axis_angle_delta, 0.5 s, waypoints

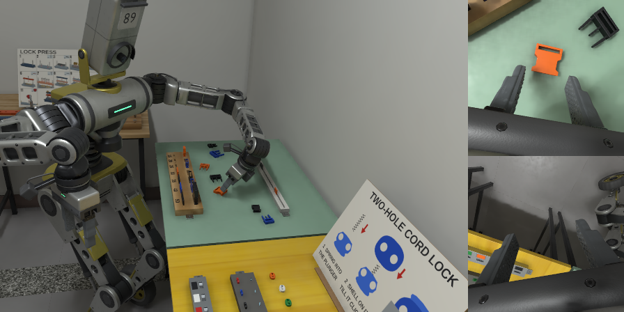R 381 -410 222, 0 0 -100, -98 17 0, 70. L 389 218 44, -50 1 -87, 2 100 1, 49. Base. Camera 995 -867 790, -43 78 -45, 86 51 7

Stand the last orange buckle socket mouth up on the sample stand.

right position: 0.0 0.0 0.0
left position: -1.6 0.0 -2.7; rotation: -0.97 -0.10 -0.23 0.1
base: 0.0 0.0 0.0
